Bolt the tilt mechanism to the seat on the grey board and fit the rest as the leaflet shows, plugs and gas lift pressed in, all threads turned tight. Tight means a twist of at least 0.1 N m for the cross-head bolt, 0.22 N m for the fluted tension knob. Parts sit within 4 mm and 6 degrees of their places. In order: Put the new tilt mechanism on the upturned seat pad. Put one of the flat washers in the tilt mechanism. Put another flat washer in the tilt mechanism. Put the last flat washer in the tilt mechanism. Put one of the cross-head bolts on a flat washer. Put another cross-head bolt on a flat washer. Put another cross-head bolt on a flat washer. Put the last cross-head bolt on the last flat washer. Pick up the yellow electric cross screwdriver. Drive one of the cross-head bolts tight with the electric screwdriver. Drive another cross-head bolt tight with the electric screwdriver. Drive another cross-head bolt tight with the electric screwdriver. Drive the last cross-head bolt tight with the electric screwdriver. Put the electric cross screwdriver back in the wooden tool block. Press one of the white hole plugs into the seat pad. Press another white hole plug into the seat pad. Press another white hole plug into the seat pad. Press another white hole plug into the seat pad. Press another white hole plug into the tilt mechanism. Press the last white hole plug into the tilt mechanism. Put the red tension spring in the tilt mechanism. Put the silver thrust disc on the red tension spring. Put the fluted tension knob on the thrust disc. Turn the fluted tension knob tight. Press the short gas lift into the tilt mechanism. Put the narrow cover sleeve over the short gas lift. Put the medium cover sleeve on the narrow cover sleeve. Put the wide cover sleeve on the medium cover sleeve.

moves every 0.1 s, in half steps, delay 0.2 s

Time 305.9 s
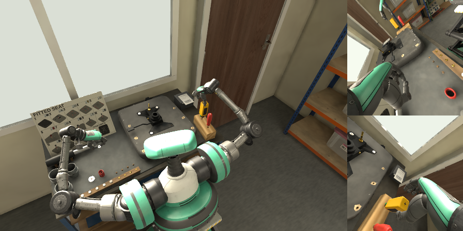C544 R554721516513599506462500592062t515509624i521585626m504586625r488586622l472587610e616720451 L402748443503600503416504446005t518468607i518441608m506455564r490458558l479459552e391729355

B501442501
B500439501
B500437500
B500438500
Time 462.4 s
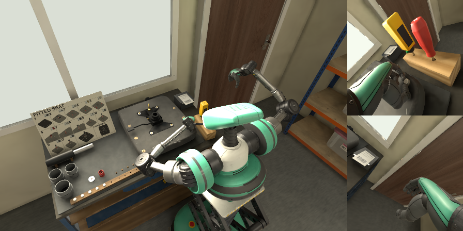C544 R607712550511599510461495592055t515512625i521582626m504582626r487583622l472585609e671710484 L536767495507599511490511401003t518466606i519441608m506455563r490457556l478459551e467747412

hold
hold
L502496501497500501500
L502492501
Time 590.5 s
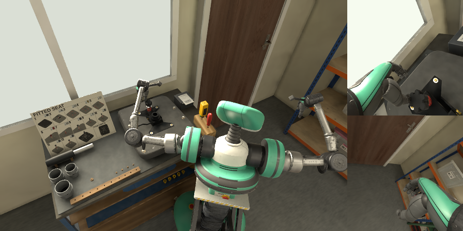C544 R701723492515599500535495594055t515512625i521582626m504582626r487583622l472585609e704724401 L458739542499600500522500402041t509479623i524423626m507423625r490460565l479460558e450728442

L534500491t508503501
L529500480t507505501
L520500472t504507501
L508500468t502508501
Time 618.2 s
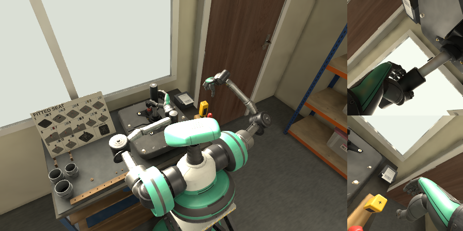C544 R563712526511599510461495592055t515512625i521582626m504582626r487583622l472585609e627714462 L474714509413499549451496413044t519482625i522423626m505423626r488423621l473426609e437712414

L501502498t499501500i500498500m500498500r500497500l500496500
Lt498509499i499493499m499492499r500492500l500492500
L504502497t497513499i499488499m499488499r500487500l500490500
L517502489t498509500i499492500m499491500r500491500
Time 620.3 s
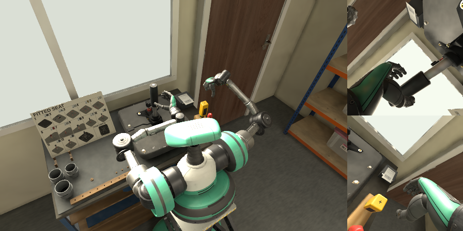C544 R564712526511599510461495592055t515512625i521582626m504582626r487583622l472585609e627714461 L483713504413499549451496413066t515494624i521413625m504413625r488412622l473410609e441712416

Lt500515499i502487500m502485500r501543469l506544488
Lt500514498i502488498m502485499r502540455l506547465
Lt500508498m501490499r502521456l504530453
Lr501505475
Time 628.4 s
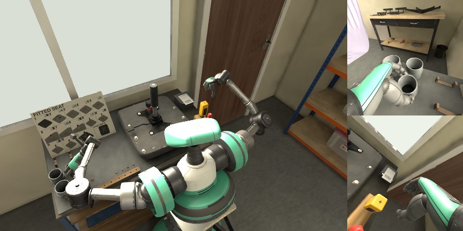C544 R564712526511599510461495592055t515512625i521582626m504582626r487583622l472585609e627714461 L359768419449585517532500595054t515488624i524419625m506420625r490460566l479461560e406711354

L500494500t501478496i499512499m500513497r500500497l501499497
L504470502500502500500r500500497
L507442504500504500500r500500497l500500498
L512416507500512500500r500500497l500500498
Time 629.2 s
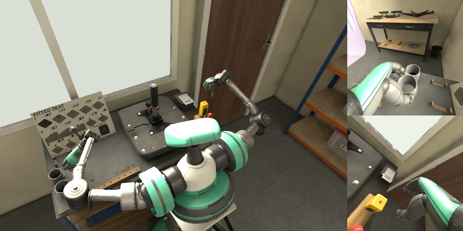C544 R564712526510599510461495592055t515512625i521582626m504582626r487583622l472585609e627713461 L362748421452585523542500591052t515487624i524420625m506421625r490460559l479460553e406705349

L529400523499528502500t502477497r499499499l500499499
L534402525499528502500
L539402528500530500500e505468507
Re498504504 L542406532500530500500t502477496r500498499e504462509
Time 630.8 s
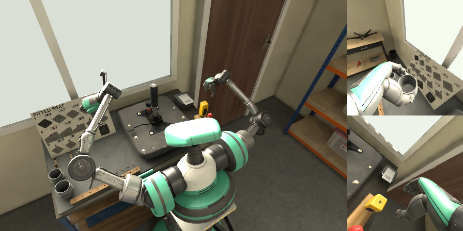C544 R564712526511599510461495592055t515512625i521582626m504582626r487583622l472585609e627714461 L407678456486586550596501527052t515487624i524421625m506421625r490457556l478458551e418674367

L580468562500530500500e531478547
L579470564501530498500e531480547
L579476564501528498500e533484548
L581482565503528499500e536486547
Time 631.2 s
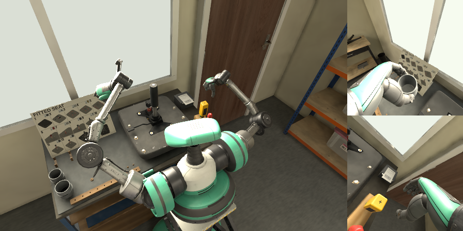C544 R564712526511599510461495592055t515512625i521582626m504582626r487583622l472585609e627714462 L424670469497586551600501506052t515487624i524421625m506421625r490457556l478458551e425669377

L583488566502528501500e538490548
L583490566500530500500e539492549
L583494564500530500500e542494548
L583500564501528498500e544500549
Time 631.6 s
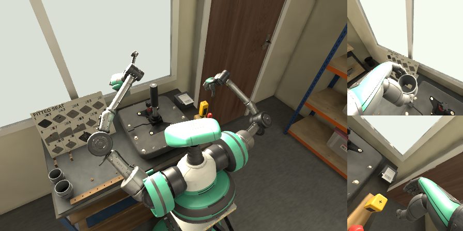C544 R564712526511599510461495592055t515512625i521582626m504582626r487583622l472585609e627714461 L442666484508586550599500484052t515487624i524421625m506421625r490457556l478458551e433666388

L583504566501528498500e547502551
L582508568500524500500e553504549
L579512564502518501500e555506549
L566512550502510501500e551506540
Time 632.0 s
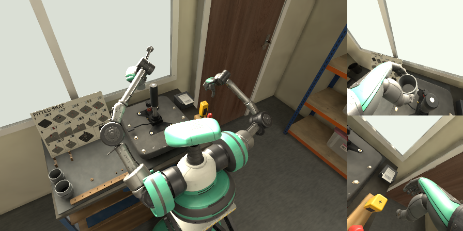C544 R564712526511599510461495592055t515512625i521582626m504582626r487583622l472585609e627714461 L461667498519586547593499464052t515487624i524421625m506421625r490457556l478458551e444666399

L547510535e543504526
L524506518501502498500
hold
hold
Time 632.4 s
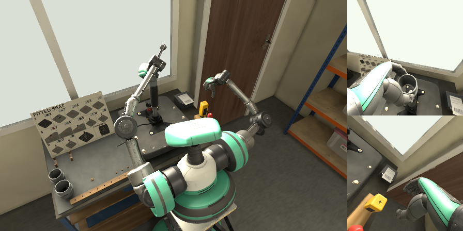C544 R564713526511599510461495592055t515512625i521582626m504582626r487583622l472585609e627714461 L474670508522586545591500458052t516487624i524421625m506421625r490457556l478458551e453667406

hold
hold
hold
L499512502
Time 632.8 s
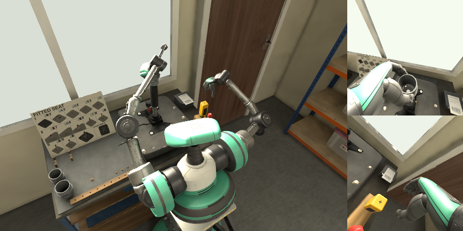C544 R564712526511599510461495592055t515512625i521582626m504582626r487583622l472585609e627714461 L474669508522586546590499457052t516487624i524421625m506421625r490457556l478458551e453667406

L496524503
L497536501
L498546499
L500564500
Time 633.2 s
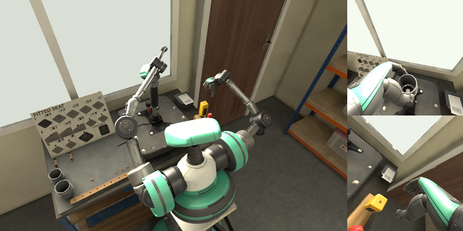C544 R564712526510599510461495592055t515512625i521582626m504582626r487583622l472585609e627714461 L474674508522586546590499457052t516487624i524421625m506421625r490457556l478458551e450669406

L500580500
L498588499e465526497
L500588500e468528496
L501588498e471530498
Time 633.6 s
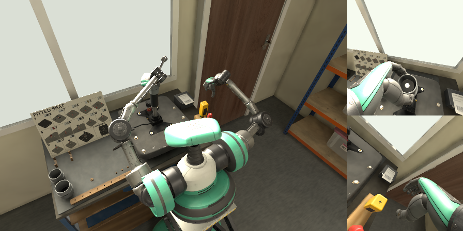C544 R564712526511599510461495592055t515512625i521582626m504582626r487583622l472585609e627714461 L473691508522586546591499458052t516487624i524421625m506421625r490457556l478458551e443675405

L501590498e475530500
L500590500e478532502
L498588499e480532503
L498592499e484534505
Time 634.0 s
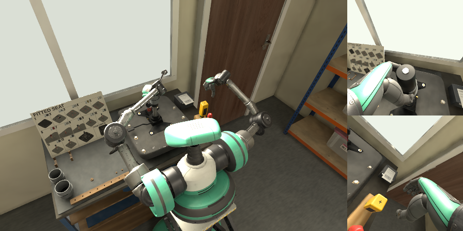C544 R564712526510599510461495592055t515512625i521582626m504582626r487583622l472585609e627714462 L474710508522586546590499457052t516487624i524421625m506421625r490457556l478458551e437681405

L501582498
L501574498
L500548500
L500526500
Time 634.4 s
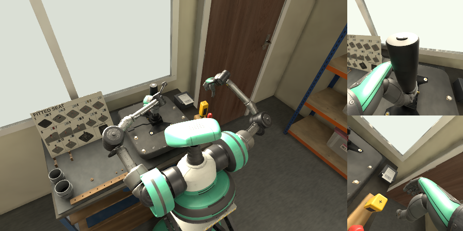C544 R564712526511599510461495592055t515512625i521582626m504582626r487583622l472585609e627714462 L473728508523586546590499457052t516487624i524421625m506421625r490457556l478458551e434688406

L501508498
hold
hold
hold
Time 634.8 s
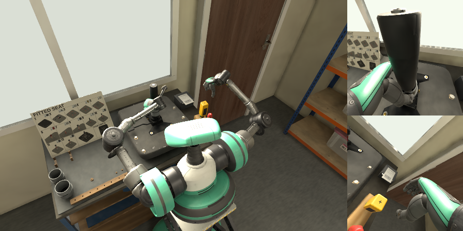C544 R564712526510599510461495592055t515512625i521582626m504582626r487583622l472585609e627714462 L474732508523586546590499457052t516487624i524421625m506421625r490457556l478458551e434690407

L500504500501500503500
L500508500503500504500
L503510499504500502500
L501508498
L500506500
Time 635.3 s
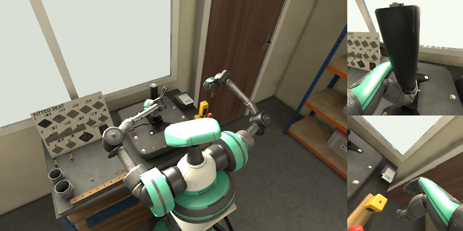C544 R564712526511599510461495592055t515512625i521582626m504582626r487583622l472585609e627714462 L474734508521586547590501457052t516487624i524421625m506421625r490457556l478458551e434691407

L500506500
L500508500
L500510500
L500510500
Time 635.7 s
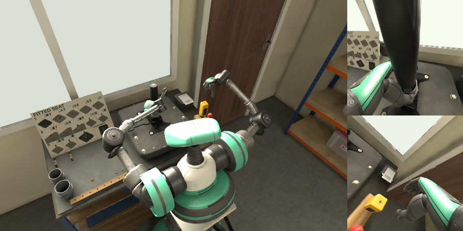C544 R564712526511599510461495592055t515512625i521582626m504582626r487583622l472585609e627714462 L474735508521586547590501457052t516487624i524421625m506421625r490457556l478458551e433692407

L501510498t501477496m500511498e504496502
L501508498
L500508500
L500510500
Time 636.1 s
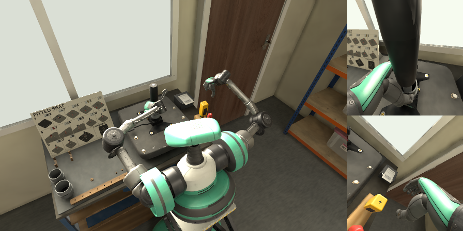C544 R564712526510599510461495592055t515512625i521582626m504582626r487583622l472585609e627714461 L474738508521586547590501457052t515487624i524420625m506421625r490457556l478458551e434691407

L500508500
L500498500
L500498500
hold
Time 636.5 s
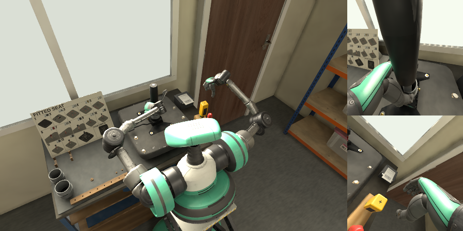C544 R564712525511599510461495592055t515512625i521582626m504582626r487583622l472585609e627714461 L474738508521586547590501457052t516487624i524420625m506421625r490457556l478458551e434692407

hold
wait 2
Lt500483497i499508499m500509498
L499498497t500494500i500503500m500503500
Lt500501500i500499500m500499500
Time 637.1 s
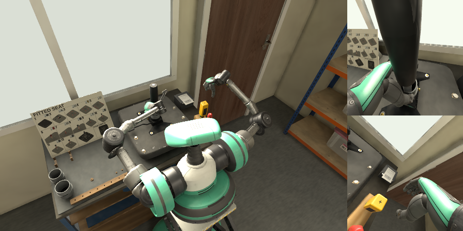C544 R564712526511599510461495592055t515512625i521582626m504582626r487583622l472585609e627714461 L474738508521586547590501457052t516487624i524420625m506421625r490457556l478458551e434692407

Lt500501500
Lt500501500i500498500m500498500
L498498495t500502500i500498500m500498500
L490486476t500505500i500494500m500494500r500501501l500501501
L478472456t500502500i500497500m500497500r500501502l500502502
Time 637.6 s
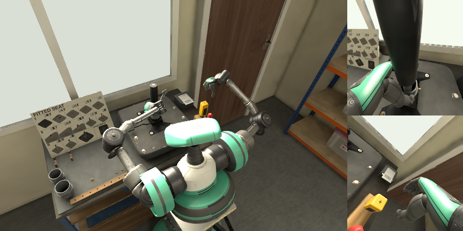C544 R564712526511599510461495592055t515512625i521582626m504582626r487583622l472585609e627714461 L473738508521586547590501457056t515490624i524418625m506419626r490457556l478458551e433692407

L459466437t500506500i500493500m500493500r500502506l500501503
L443468425t500508500i500492500m500491500r500501504e444486428
L429478425500498500500l501502503e442492418
L423486428503498499500r500500502l501501505e446500411
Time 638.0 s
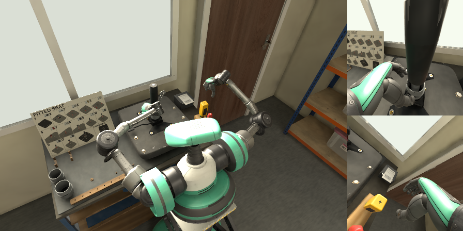C544 R564712526510599510461495592055t515512625i521582626m504582626r487583622l472585609e627714461 L467733498521585547590501457067t515494625i524412625m507412626r490459560l478460554e424689396

L419494431501498498500e452508410
L416498433500496500500r500500502e455516407
L415502435r500500502e462524406
L415504435501498498500r500500502l500500501e470526401
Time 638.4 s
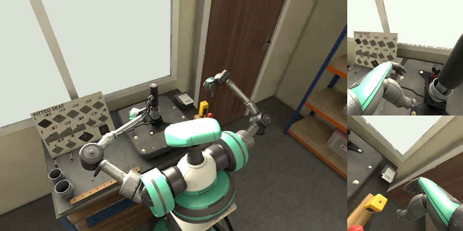C544 R564712526510599510461495592055t515512625i521582626m504582626r487583622l472585609e627714461 L450730482521585549591501459079t515501624i524407625m507406626r490459563l479461558e413691376

L414508437501498498500r500500502e477530401
L413508438503496499500e485532403
L413510438r500501501e493532405
L413510438501496498500r500501501e500532409
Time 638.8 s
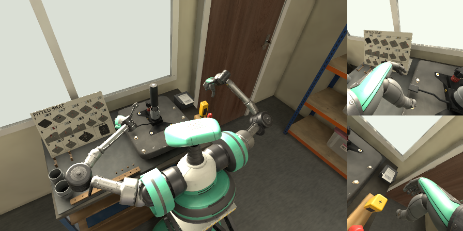C544 R564712526510599510461495592055t515512625i521582626m504582626r487583622l472585609e627714461 L429731467520584551592501461080t515501624i524406625m507406626r490459565l478461560e407697354

L415512439e506534414
L414516441502498501500e512534420
L411518442502496501500
L412518440503496499500
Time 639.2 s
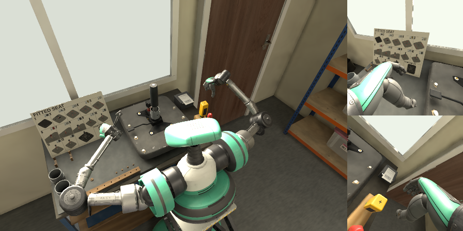C544 R564712525510599510461495592055t515512625i521582626m504582626r487583622l472585609e627714461 L413734456520583552593501463080t515501624i524406625m507406626r490460566l478461560e409705335

L414520441
L414520441501496498500
L413522443501496498500
L413522443503496499500
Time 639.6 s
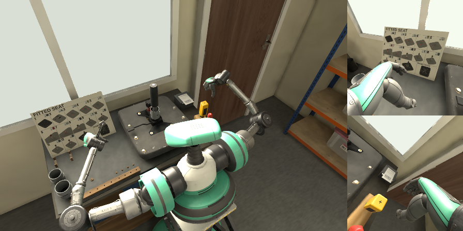C544 R564712526510599510461495592055t515512625i521582626m504582626r487583622l472585609e627714461 L394738443520582554593501464080t515501624i524406625m507406626r490460566l478461560e413711322

L415526442
L415528442502496501500e519516474
L415532442e515516481
L416532445503496499500e509512487
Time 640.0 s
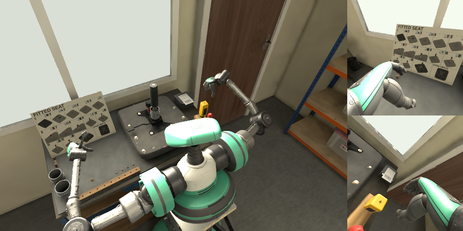C544 R564712526510599510461495592055t515512625i521582626m504582626r487583622l472585609e627714461 L375743431519581555594500467080t515501624i524406625m507406626r490460566l478461560e417714314

L416534445e507506492
L419540444501496498500
L421540445
L426544448502498501500
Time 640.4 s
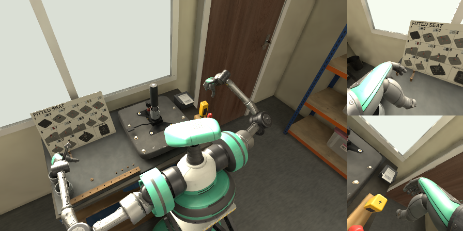C544 R564712526510599510461495592055t515512625i521582626m504582626r487583622l472585609e627714461 L355752417519580557595500469080t515501624i524406625m507406626r490460566l478461560e419716312

L441538458
L458530468
L477516483
hold
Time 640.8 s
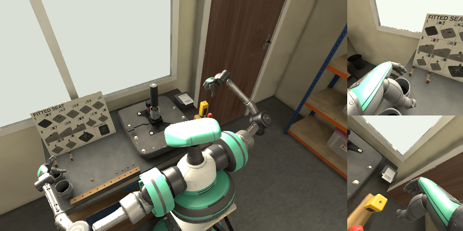C544 R563712526511599510461495592055t515512625i521582626m504582626r487583622l472585609e627714461 L342759409518579558595500470080t515501624i524406625m507406626r490460566l478461560e418715314

hold
hold
hold
L501518498
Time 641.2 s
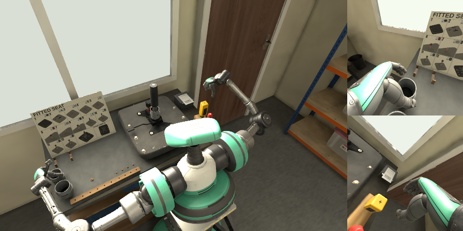C544 R564712526511599510461495592055t515512625i521582626m504582626r487583622l472585609e627714461 L340761408518579558595500470080t515501624i524406625m507406626r490460566l478461560e417715314

L499534497t500497500i500503500m500502500
L498534499t500495500i500505500m500505500
L500526500
L500514500500498500500t499495500i500505500m500505500
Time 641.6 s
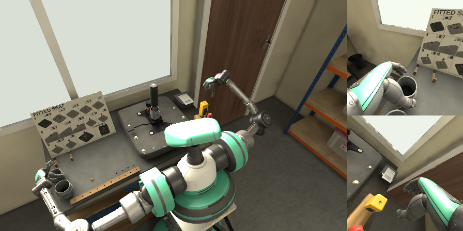C544 R564712526511599510461495592055t515512625i521582626m504582626r487583622l472585609e627714461 L340765407518579558595500470077t515499624i524408625m507407626r490460566l478461560e417715315

Lt499495500i500505500m500505500
Lt500495500i500505500m500505500
Lt500496500i500505500m500505500
Lt500501500i499500500m500501500
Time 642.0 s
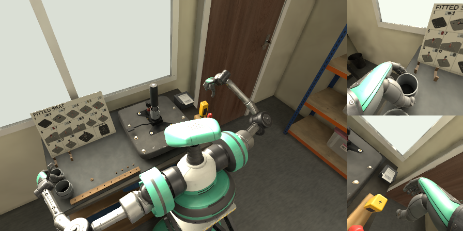C544 R564712526511599510461495592055t515512625i521582626m504582626r487583622l472585609e627714461 L340768408518579558596500471065t515493624i524414625m506413626r490460566l478461560e417715315

Lt500492500i499503500m500503499r500500499l500500499
Lt501483499i499507500m500507499r500500497l501500497
Lt501476498i499511499m500510498
Lr500500497
Lt501477497i499512499m500512498r500500497l501500497
